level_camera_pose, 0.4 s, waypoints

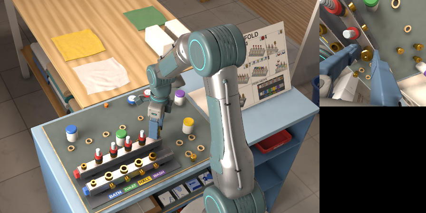R 47 1076 977, 0 100 0, 29 0 96, 37. Base. Camera 1172, 4 70 71, 100 -5 0
R512769494500600500529500596037 B500500500

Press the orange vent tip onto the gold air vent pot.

R512764495500600499529501596037
